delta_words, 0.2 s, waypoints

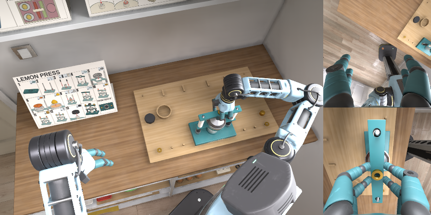R 261 964 475, 0 100 0, 25 0 -97, 22, tips 18 -19 130, 19 19 130, -19 19 130, -19 -19 130. L -202 661 138, 0 100 0, 72 0 69, 112, tips 19 66 131, 19 -66 131, -19 -66 131, -19 66 131. Base. Camera 2047, 0 89 46, 100 0 0

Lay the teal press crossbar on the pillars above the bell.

R right 1 down 12 near 1 tipaway 0 close 15t500518493i500471486m500472486r500529486 L right 0
